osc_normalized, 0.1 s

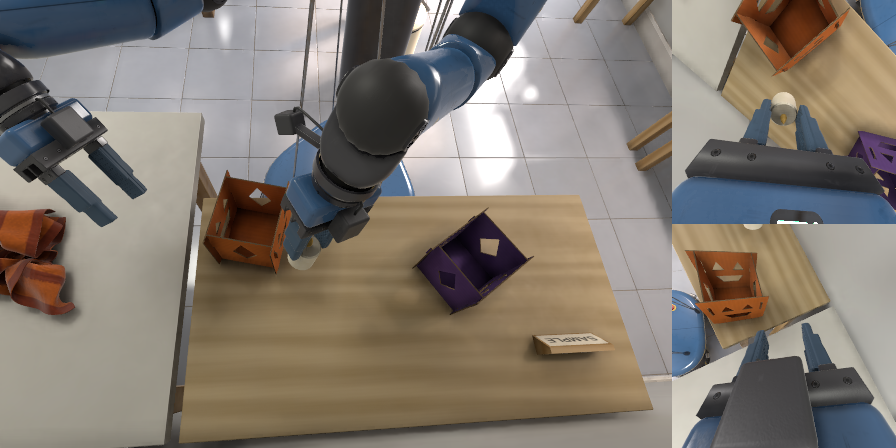R 546 -250 181, 34 66 -68, 91 -5 41, 50. L 531 1 176, 25 -21 -95, -67 68 -32, 36. Base. Camera 686 41 620, -39 -2 -92, -24 97 8

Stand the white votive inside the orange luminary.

[0.000, 0.000, 0.000, 0.000, 0.000, 0.000, -0.05, -0.065, -0.136, -0.001, -0.015, -0.019, 0.026, 0.33, 0.000, 0.000, 0.000]
